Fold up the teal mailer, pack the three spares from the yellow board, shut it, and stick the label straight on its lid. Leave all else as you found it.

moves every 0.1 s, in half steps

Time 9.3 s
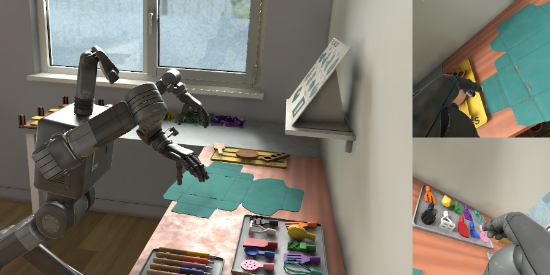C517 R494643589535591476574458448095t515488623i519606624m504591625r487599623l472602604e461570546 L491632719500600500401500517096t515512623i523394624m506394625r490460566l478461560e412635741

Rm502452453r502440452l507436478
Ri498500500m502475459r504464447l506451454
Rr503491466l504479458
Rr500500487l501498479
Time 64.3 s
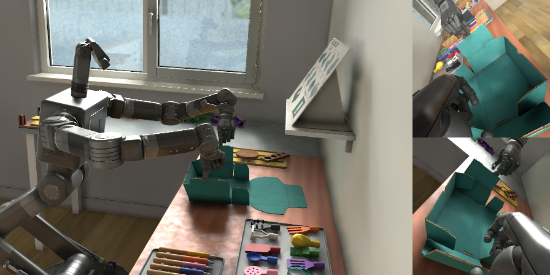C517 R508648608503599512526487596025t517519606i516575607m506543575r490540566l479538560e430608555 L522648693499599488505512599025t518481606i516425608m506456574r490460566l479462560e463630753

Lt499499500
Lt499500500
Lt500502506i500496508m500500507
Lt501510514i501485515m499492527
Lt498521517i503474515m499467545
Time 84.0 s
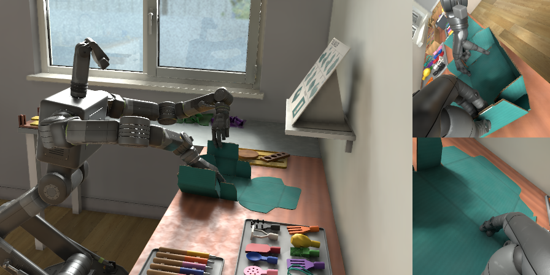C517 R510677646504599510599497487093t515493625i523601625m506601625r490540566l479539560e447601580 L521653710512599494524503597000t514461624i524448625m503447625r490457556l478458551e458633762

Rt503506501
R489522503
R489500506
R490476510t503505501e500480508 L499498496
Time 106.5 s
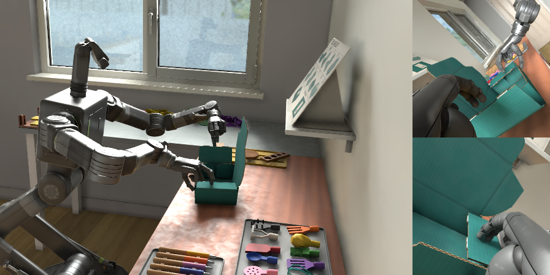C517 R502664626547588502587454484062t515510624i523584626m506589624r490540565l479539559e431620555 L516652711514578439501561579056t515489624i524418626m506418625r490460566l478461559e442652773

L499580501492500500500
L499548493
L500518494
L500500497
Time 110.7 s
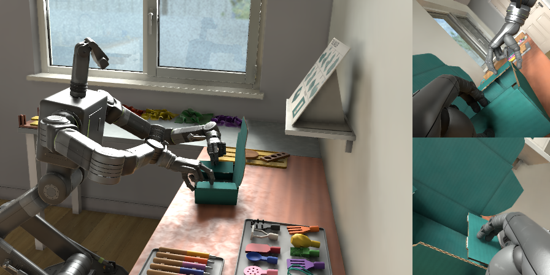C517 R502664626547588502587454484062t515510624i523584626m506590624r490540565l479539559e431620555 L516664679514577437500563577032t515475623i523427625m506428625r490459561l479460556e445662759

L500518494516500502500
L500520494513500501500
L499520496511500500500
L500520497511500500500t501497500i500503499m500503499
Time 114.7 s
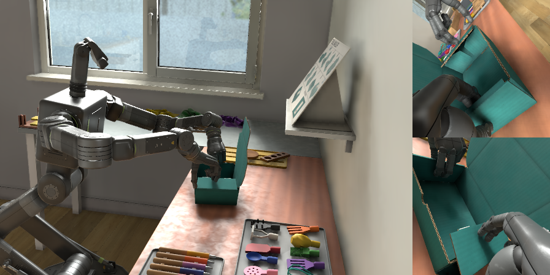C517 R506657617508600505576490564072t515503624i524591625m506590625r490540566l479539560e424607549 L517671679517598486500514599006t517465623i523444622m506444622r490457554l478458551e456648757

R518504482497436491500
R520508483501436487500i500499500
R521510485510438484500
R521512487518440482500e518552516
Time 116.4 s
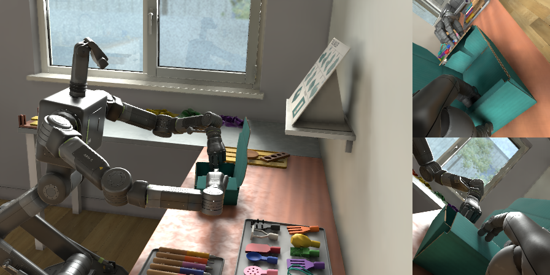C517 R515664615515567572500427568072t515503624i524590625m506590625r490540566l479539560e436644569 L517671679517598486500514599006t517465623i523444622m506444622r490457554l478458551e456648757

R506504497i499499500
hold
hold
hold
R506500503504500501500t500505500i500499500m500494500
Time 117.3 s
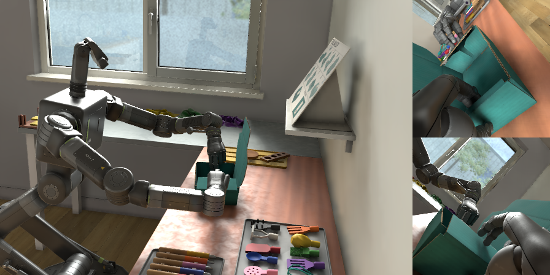C517 R516663617515565575500424565056t515515625i523590625m506581626r490540566l479539560e437645571 L517671679517598486500514599006t517465623i523444622m506444622r490457554l478458551e456648757

R504498518497500500500t501500500i500495500m500500499r500500498l500501498e500508503
R503498520494500500500r500500497l500500497
R503498517493500501500
R503500511t500506499i500495500m500495500r500500497l500500498
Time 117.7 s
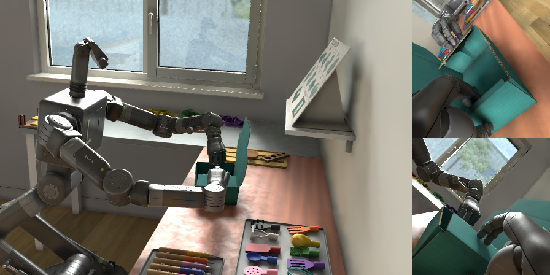C517 R516663620515567573500426568055t515514625i523585625m506582625r490540563l479539557e437646571 L517671679517598486500514599006t517465623i523444622m506444622r490457554l478458551e456648757

R503500506
Rt500506499i500496500m500495500r500501498l500501499
Rt500506500i500496500m500496500
Rt500506500m500496500
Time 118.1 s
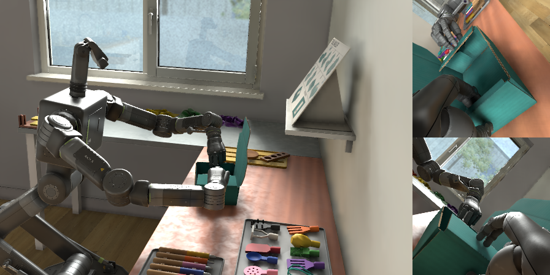C517 R516662621515567572500427568048t515517624i523581625m506578625r490541561l478540556e437646571 L517671679517598486500514599006t517465623i523444622m506444622r490457554l478458551e456648757

Rt500506500i500497500m500496500
Rt500506500i500497500m500496500
Rt501506499i500497500m500496499
Rt501506499i500497500m500495499
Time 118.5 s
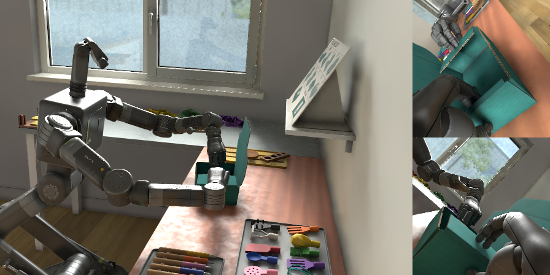C517 R516662621515567572500427568041t515520624i523577625m506575625r490541561l478540556e437646571 L517671679517598486500514599006t517465623i523444622m506444622r490457554l478458551e456648757

Ri500497500m500495499l501500499
Rt500505500i500497500
R503504500497500500500
R503508503489500500500t500506499i500498500m500496500
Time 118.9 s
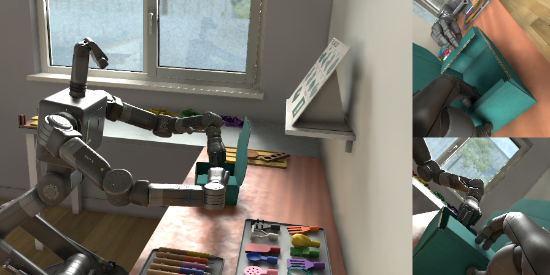C517 R516662621515568572500427568035t515523624i523574625m506572625r490541561l479540555e437646571 L517671679517598486500514599006t517465623i523444622m506444622r490457554l478458551e456648757

R503512503482500501500i500497500
R501514504479500501500t500505499m500495500l500500501
R503518503480500500500
R503520503483500500500i500497499m500496499
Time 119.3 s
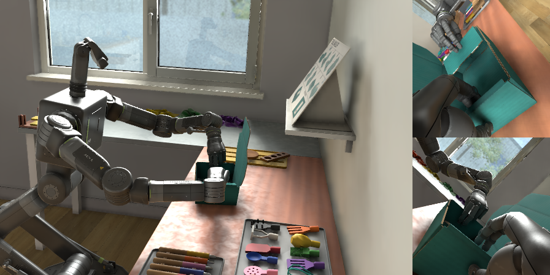C517 R516664621515576563500436577028t515528623i523572625m506570625r490541561l479540556e437644570 L517671679517598486500514599006t517465623i523444622m506444622r490457554l478458551e456648757

R503520503487500501500t501502500m500496499r500500501
R503522503487500501500m500496499
R503524503489500503500
R503524500490500501500
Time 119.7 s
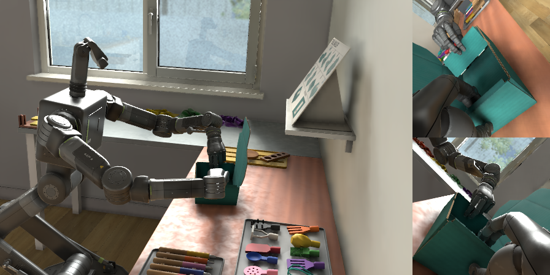C517 R516667621515581556500443582025t515529623i523570624m506568624r491541562l479540556e437643569 L517671679517598486500514599006t517465623i523444622m506444622r490457554l478458551e456648757

R503522500490500501500t501503500m500496500
R501522499492500500500t501504499i500498500m500495499r499500499l500500499
R501520499493500501500t501505499i500497500m500494499
Rt501506499i500496500m500493498r500500498
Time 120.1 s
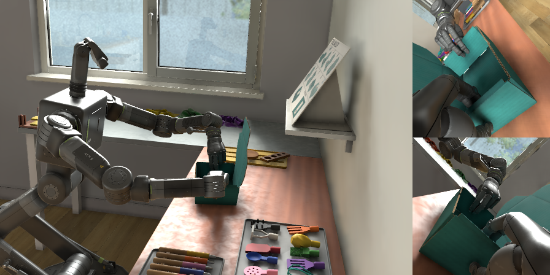C517 R516670621515584552500447585022t515531623i523569625m506568625r490541561l478540555e437643569 L517671679517598486500514599006t517465623i523444622m506444622r490457554l478458551e456648757

Rl500500499
Rt501506499i500496499m500492498r500501498l500501498
Rt501508499i499495499m500491498
R503512500t501509498i499494499m500490497
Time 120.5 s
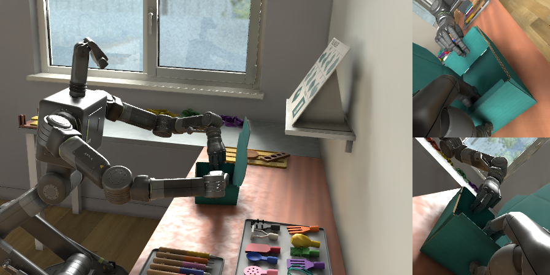C517 R516670621515584551500448585020t515532623i523567625m506567625r490542559l478541554e437643569 L517671679517598486500514599006t517465623i523444622m506444622r490457554l478458551e456648756

R503516500499500501500t502510498m500490497r500500499l501500499
R503524500496500501500t502512497i500494499m500489497r500500498
R503532500493500501500t502512496i500493498m499489496l500500499
R503538500489500503500t502513496i499493498m499489496r500501498l500501499
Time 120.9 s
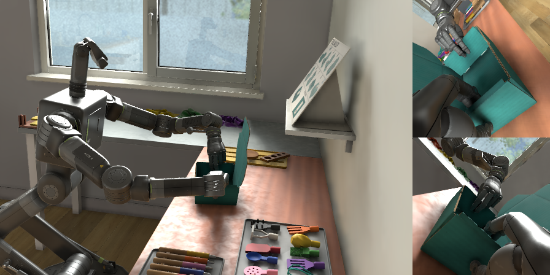C517 R516670621516585550499450586017t515533623i524566625m507566625r490542559l479541553e437642569 L517671679517598486500514599006t517465623i523444622m506444623r490457554l478458551e456648756

R503544500482500504500t502515495
R503544503473500507500e503486497
R501546504466502508500t502514495i499494498m500491497l500500499
R501544507463502508500i500496499m500493498
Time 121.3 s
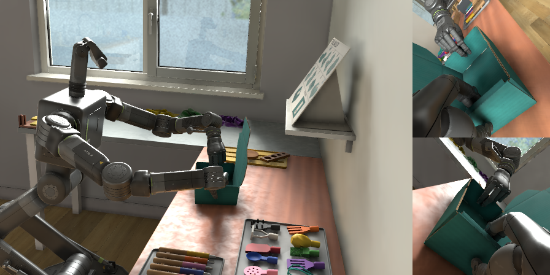C517 R516671620517591536499463593007t515538621i522559623m506559623r490544559l478542552e437638567 L517671679517598486500514599006t517465623i523444622m506444623r490457554l478458551e456648756

R503542509463500508500t502512496r500500498
R501544510465500510500t502512496r500500498
R501546510470500510500t501513496i500497500m500494498
R501546507480500508500m499493498
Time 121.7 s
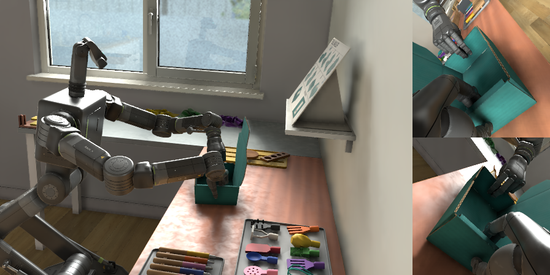C517 R516671620518597518500481598005t516538622i523559623m506559623r490544555l478542551e439633567 L516671679517598486500514599006t517465623i523444622m506444623r490457554l478458551e456648756

hold
hold
R500530503504498510500m500494498 L496530499497502508500
R500516500511498509500t502523490i499493497m500490495r499499502 L496516501489502508500t502474489i499507498m499508497r500500502
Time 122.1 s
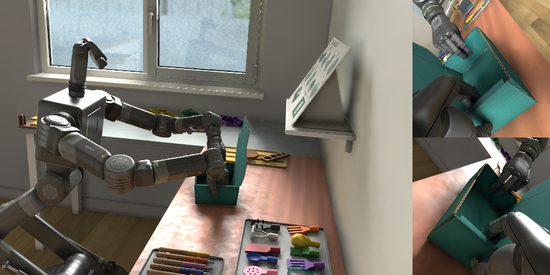C517 R516671620518597514500485599005t516538622i523558623m506558623r490544554l478542551e439633568 L516671679517598486500514599006t517465623i523444623m506444623r490457554l478458551e456648756

R501508499520500509500t503526488i499491496m500488494 L496510501479502507500t503469485i499510496m499510494
R500502497525500506500t504528487i498490496m499487494 L497504503472500506500t503467484i498511496m499512494e479522518
R500502497533500504500t504529486i498489496m499486493 L497504503467500504500t504466484i498511496m500512494
R499504499535500502500t504530485m499485493 L496506504465500504500
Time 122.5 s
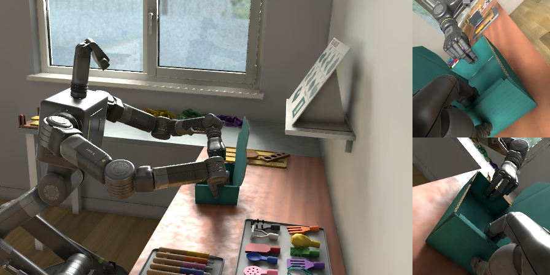C517 R516671620515595527500473596004t516538622i523557623m506558624r489543557l478542551e438637567 L516670679515595473501527596004t516465623i522446623m505445623r490456557l478458551e452652760

R497504497538500502500i499488495m499484492r500500499 L496508504462498504500
R497506500535500502500 L496510504465498504500i499512494m499513492
R497512503524500502500t504527486m498482490 L496516501476500504500t504468484m499514492
R496518504 L497522497489500503500i498515493m499516490
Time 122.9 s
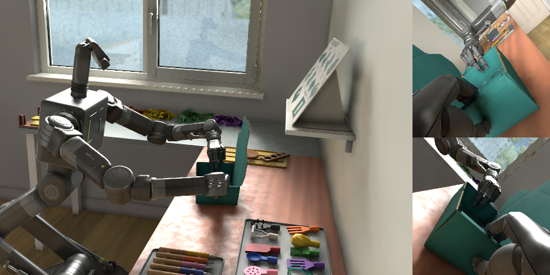C517 R516671619515586548500451587004t514540621i523559624m502559625r489543556l478542551e437642568 L516670680514587452500548588005t516462623i524443624m506442625r490457556l478458551e447658761

R497526506501500501500 L496528496
R499532504499500501500e504504507 L494536494501502501500t504471486m496517490
R500538506493500501500 L494540494508502503500t503470485i497514494m495515492
R501542507483500503500t506528487m505483491 L494544491517502503500
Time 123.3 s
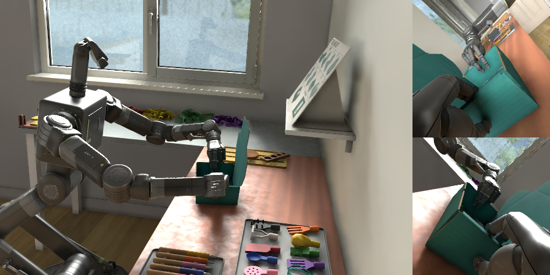C517 R516671619515587548500452588004t513540621i523559624m500559625r490543556l478542551e437641568 L516671680516587453500548588004t516461622i524442624m509442625r490457556l478458551e448657760

R500544508475500503500 L496546490524502504500
R501546510470498504500 L496550487530504504500
R499548513467498507500 L494550486534504506500
R499550513466498508500 L494552486535504507500
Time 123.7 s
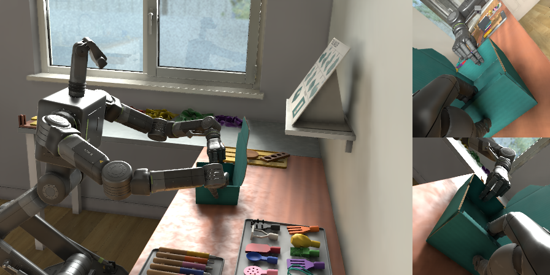C517 R517671619519593532500467594003t515542621i524560624m509560626r490542554l478542551e437637567 L517671680518593467499534594004t517460622i524441624m507440625r491457554l478458551e451653760

R497552514465498510500 L496554484538504507500
R497554514465496510500 L496554484537504509500
R497554514473496510500 L494556486528504509500
R509506497504500501500 L507506499496500501500
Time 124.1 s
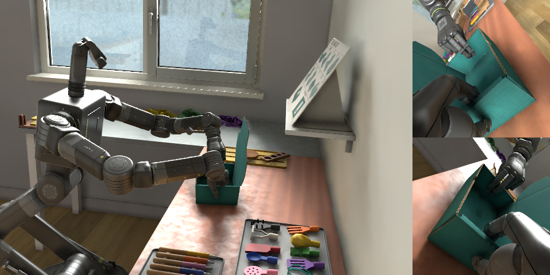C517 R517671620519597516502483599003t515541622i524559624m509559625r490542551l478542551e439634567 L517671680518597483499518598003t517460622i524442624m507441625r491458551l478458551e454649758

hold
L508506500
hold
hold
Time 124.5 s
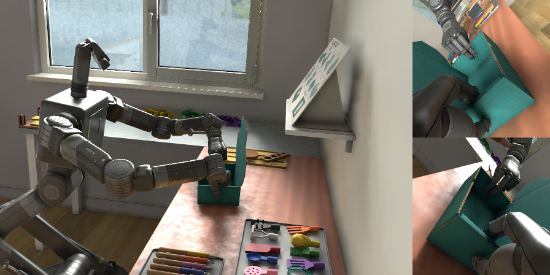C517 R518671619519596522502478597003t515541622i524559624m509560625r490543555l478542551e438635566 L518671680519596477499523597003t516460622i524441624m507441625r490457553l478458551e453650759

R486506500499508501500 L507504496503510503500
R477506500499518501500 L518504493503520503500
R470506501499524501500 L526504489503526503500
R470506501499526501500 L527504487501526501500
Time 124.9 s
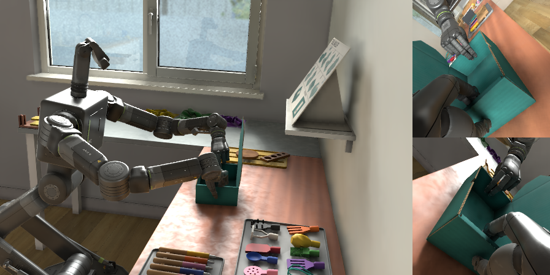C517 R516671619521596518512479597003t515541622i524559624m509559625r490543556l478542551e433636561 L521671679516596477508522597004t516460622i524442624m507441625r490457555l478458551e456648754

R470504504500524503500 L527504487501526501500
R470504504501524501500e468494467 L527504487500526503500
R472504506501524501500 L527504487500526503500
R470504504500524500500 L527504485500524503500
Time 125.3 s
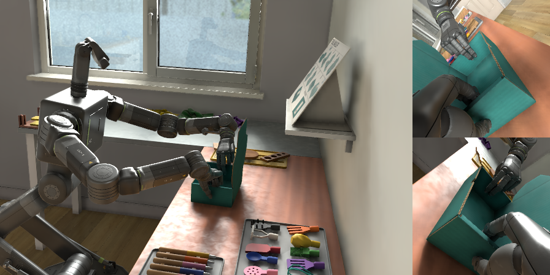C517 R511671619524596515526479594003t515541622i524559624m509559625r490543556l478542551e427635554 L526671678512596475523522595004t516460622i524442624m507442625r490457555l478458551e462643744

R470504504500524500500 L527504485501524501500
R473502504501524501500 L526502486501524501500
R483502503501516501500 L514502492500516503500
hold
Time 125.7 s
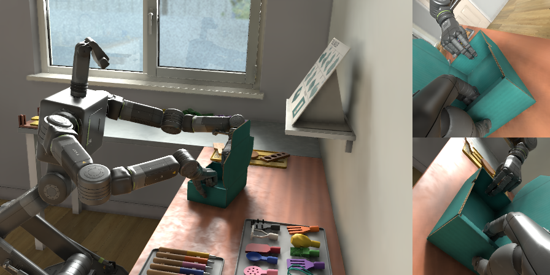C517 R507671620526596511541479589003t515541622i524559624m509559625r490543556l478542551e422634550 L531671675507596473539522590004t516460622i524442624m507442625r490457556l478458551e467633729

hold
L496502501500500500500
hold
hold
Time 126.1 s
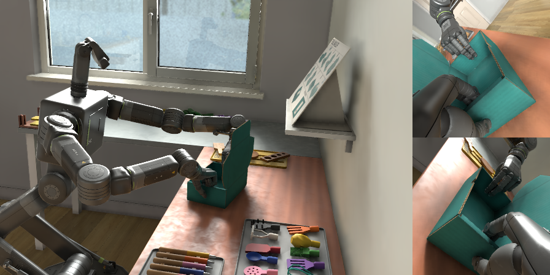C517 R507671620526596511542479588003t515541622i524559624m509559625r490543556l478542551e421633550 L531671675507596473539522589003t516460622i524442624m507441625r490457556l478458551e467633729

Lt504471484
Rt502515494i498493498m498491496 Lt502484493i498507497m499508496
Rt500499500i500499500m500499500 Lt499500500i500501500m500501500
Ri500501500m500501500 Lt500501500i500499500m500499500
R497502500t500499500i500501500m500501500 Lt500501500i501499500m500499500
Rt500499500i500502500m500502500 L499502501t500501500i500498500m500498500
Rt500498500i500503500m500502500 Lt500502500i500497500m500497500
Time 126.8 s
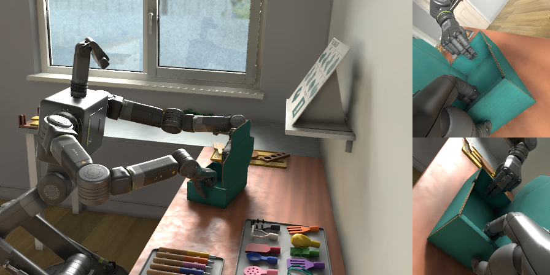C517 R506671620526596511542479588008t515538622i524561624m509562626r490543556l478542551e421633550 L531671675507596473539522589008t516463623i524440625m507439625r490457556l478458551e468632729

Rt500488501i500511500m500509499r500498503l501498502 Lt500511500i500490500m500491499r500502503l501502502
Rt500481501i500516500m499514499r500499504l501498503 Lt499518501i500485501m500487500r500502504l500501502
Rt500479502i500518501m498516500r500498509l501498506 Lt499520501i500482501m499484500r500502509l501502506
Rt500486501i500510501m498510500 Li500489500l500500504
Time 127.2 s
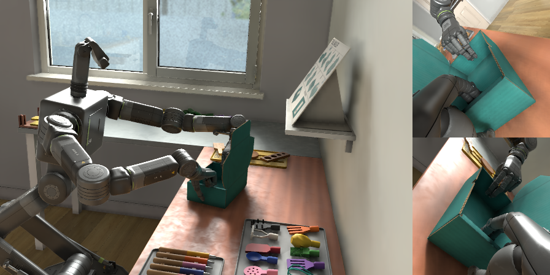C517 R506671619526596511542479588033t515525624i524574625m509572625r490541559l478540554e421634549 L531671675507596473539522589032t515475623i524428625m507429625r490459559l478460553e468632729

Ri500503500r500499506 Li500496500r500501507l501501503
Rt500497500i500499500m499501500r500500507l500500502 Lr500500507l500500502
Rr500500507 Lr500500508
Rl500500502 Lr499499507l500500502
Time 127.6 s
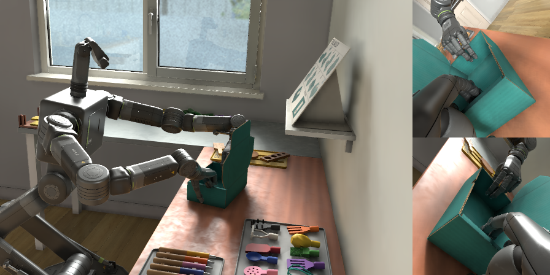C517 R506671619526596511542478588050t515515624i524580625m507579625r490540568l478539558e421633549 L532670675507596473539522589050t515485624i524421625m506420625r490460567l478460558e468632729

L496504499l501501502
R500502503r500500503 Lr499499504
hold
L494504497r500499502
R500494503499498504500r501500502 L494496497503502503500r500499501
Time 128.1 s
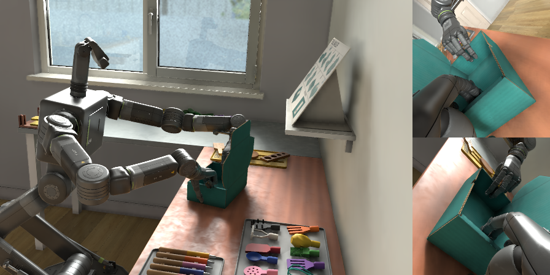C517 R506670619527596511542478588050t515514624i524579625m506579625r490539570l478539560e421633549 L532670676507596472539523589050t515486624i524421625m506420625r490461570l479461560e468632729

R499480504500496508500r501501501 L493482496507504504500r500499500
R500462506499494510500 L493462496510504504500
R500444503497494508500r500501496 L494444497510502501500r500499498
R499428504494496508500r499501496 L494430500508502500500r500499497
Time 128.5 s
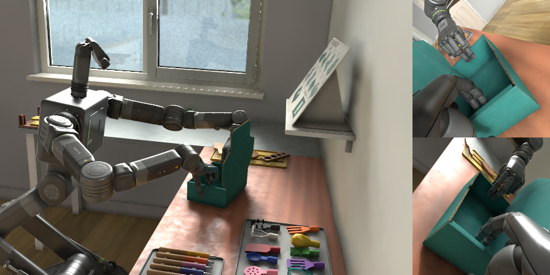C517 R506665620521597511540481590050t515514624i524579625m506579625r491540570l478539560e424631551 L531665675504597478540519590050t515486624i524421625m506420625r490460570l479461560e469628727

R499416504491498506500r499500496 L493418499511502497500r500500498
R499428504490500504500e523456511 L496428499510500496500r500500498
R499460504r500500499e514470506 L496460499
Re507490504 Lr500500498
